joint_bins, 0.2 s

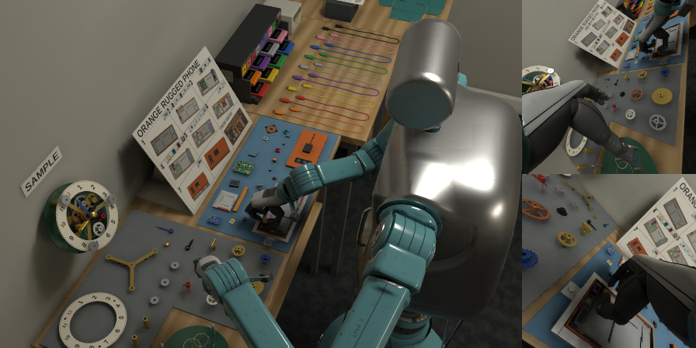R joints 24 7 -53 108 -11 -91 52, 423 -16 15, 0 0 -100, 100 -1 0, 7, tips 18 31 106, 18 63 108, 6 44 73. L joints 22 73 -20 123 76 -59 -3, 422 302 150, 0 0 -100, -77 64 0, 96, tips 15 12 123, 21 -106 124, 4 -106 125. Torso joints 317. Base. Camera 88 891 1253, 24 -64 -73, -94 -34 -1

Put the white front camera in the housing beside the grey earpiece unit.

130 137 132 139 139 129 117 20 128 128 128 128 128 128 128 128 128 128 128 128 128 128 128 128 255 128 128 128 128 128 128 128 128 128 128 128 128 128
